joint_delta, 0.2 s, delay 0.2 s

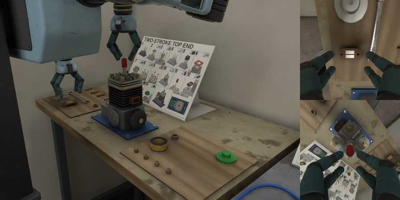R joints 79 11 -80 103 -104 97 148, 385 55 245, 8 6 -99, -54 84 0, 26, tips 19 -20 130, 19 21 131, -19 21 131, -19 -21 131. L joints 90 80 -124 115 -106 59 28, 359 360 63, 0 0 -100, 98 -21 0, 64, tips 18 40 131, 19 -40 131, -19 -40 131, -19 40 131. Torso joints 841. Base. Camera -278 -561 412, 74 57 -34, 61 -79 0

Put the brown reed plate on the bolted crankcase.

R512576533564541524440499t500500500i500500500m500500500r500501500 L500499500501499501502501t500500500i500500500m500500500r500500500 B500500500
